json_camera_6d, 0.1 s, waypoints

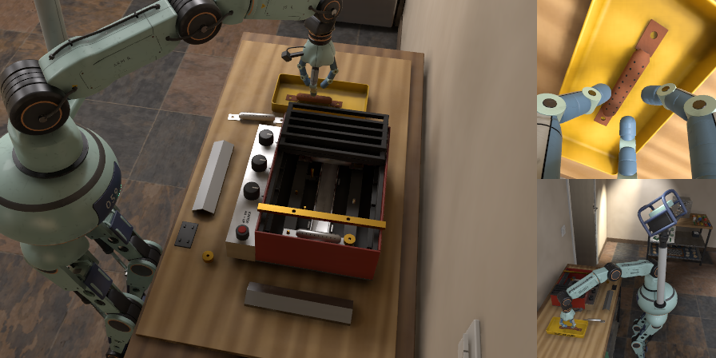R 130 -259 1560, -1 68 73, 21 -71 67, 34, tips 0 -26 147, 21 14 146, -21 13 146. Base. Camera 1954, 0 -63 -77
{"arm": {"position": [0.130, -0.259, 1.560], "rotation": [-0.978, -0.162, 0.133, 0.209, -0.714, 0.668], "gripper": 0.034, "thumb": [0.000, -0.026, 0.147], "index": [0.021, 0.014, 0.146], "middle": [-0.021, 0.013, 0.146]}, "base": [0.000, 0.000, 0.000]}

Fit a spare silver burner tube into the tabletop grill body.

{"arm": {"position": [0.129, -0.262, 1.555], "rotation": [-0.970, -0.183, 0.162, 0.244, -0.708, 0.663], "gripper": 0.035, "thumb": [0.000, -0.026, 0.147], "index": [0.022, 0.013, 0.146], "middle": [-0.022, 0.013, 0.146]}, "base": [0.000, 0.000, 0.000]}
